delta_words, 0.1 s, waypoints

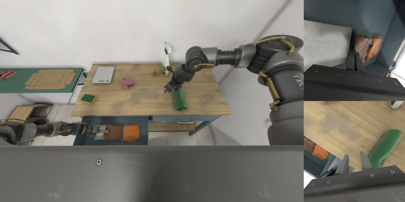R 106 543 417, -24 94 24, 70 0 71, 35. L -369 827 210, 65 75 10, 76 -65 -2, 3. Base. Head 0 59. Camera 1574, 0 86 52, 100 0 0

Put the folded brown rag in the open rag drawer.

R down 1 tipaway 0 L left 1 down 1 tipaway 0 close 3 B500500500
